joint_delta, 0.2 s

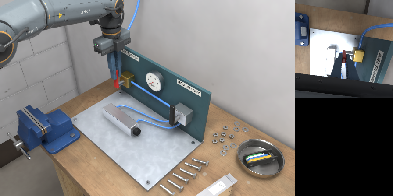R joints -13 42 63 -1 75 103, 754 163 1049, 0 -1 -100, 100 0 0, 12. Torso joints 628. Camera 213 -553 1692, 53 54 -65, 71 -71 -1

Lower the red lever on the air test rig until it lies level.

R488511485501505513497
